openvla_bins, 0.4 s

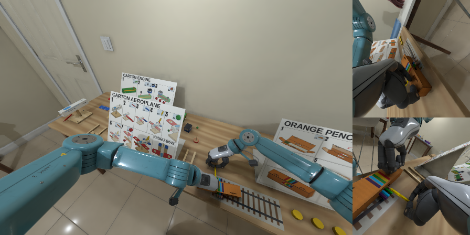R 185 242 573, -4 86 51, -98 -13 15, 0, tips 18 36 106, 19 53 108, 7 44 66. L 121 272 504, 9 41 91, -98 -15 17, 5, tips 18 -33 106, 18 -61 107, 7 -44 74. Base. Head 3 41. Camera 570, 0 -75 -66

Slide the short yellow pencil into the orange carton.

125 141 114 128 128 128 0 128 128 128 128 128 128 128 128 128 128 128 128 128 128 128 17 128 129 128 128 128 128 128 128 128 128 128 128 128 128
